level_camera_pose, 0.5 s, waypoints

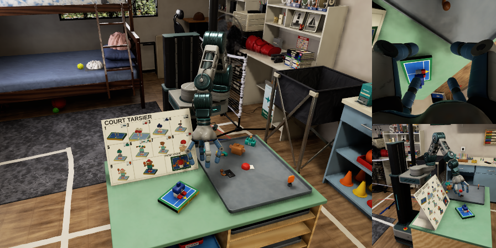R 80 713 990, 3 94 -35, 14 -35 -93, 88, tips 0 -51 158, 54 0 158, 0 56 158, -54 0 158. Base. Camera 839, 0 47 88, 100 0 0
R520678497503594465514465407088t500500500i500500500m500500500r500500500 B500500500

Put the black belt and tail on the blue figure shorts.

R538679513509594467465472410044t500524500i478500500m500477500r523500500
